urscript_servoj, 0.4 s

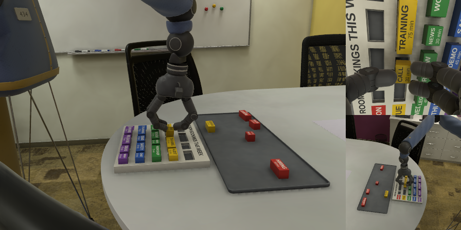R joints 101 43 -117 113 -69 9 -28, 648 -225 54, -15 7 -99, -98 -11 14, 17, tips 0 -20 159, 15 19 160, -15 19 160. Torso joints 638. Base. Camera 691 -1073 359, -4 96 -29, 100 3 -3
servoj([1.7677, 0.7553, -2.0363, 1.9756, -1.2034, 0.1610, -0.4884])
rq_move(227)
set_thumb([0.000, -0.020, 0.159])
set_index([0.015, 0.019, 0.160])
set_middle([-0.015, 0.019, 0.160])
set_torso([0.638])
set_base([0.000, 0.000, 0.0000])

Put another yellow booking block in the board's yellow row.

servoj([1.7544, 0.7533, -2.0391, 1.9691, -1.1966, 0.1494, -0.4936])
rq_move(252)
set_thumb([0.000, -0.018, 0.157])
set_index([0.015, 0.016, 0.159])
set_middle([-0.015, 0.016, 0.160])
set_base([0.000, 0.000, -0.0002])
